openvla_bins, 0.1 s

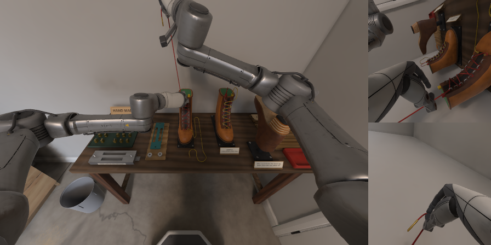R -75 -420 436, -20 -48 86, -42 -75 -52, 0, tips 18 40 124, 20 54 124, 7 48 68, -11 46 61. L -27 -125 623, 7 -40 91, -100 -5 5, 5, tips 17 -35 122, 18 -66 124, 7 -47 80, -11 -43 71. Base. Head 0 42. Camera 617, 0 -74 -67

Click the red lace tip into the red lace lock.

128 126 127 128 128 128 0 128 128 128 128 128 128 128 128 128 128 128 128 128 128 128 128 128 128 12 128 128 128 128 128 128 128 128 128 128 128 128 128 128 128 128 128
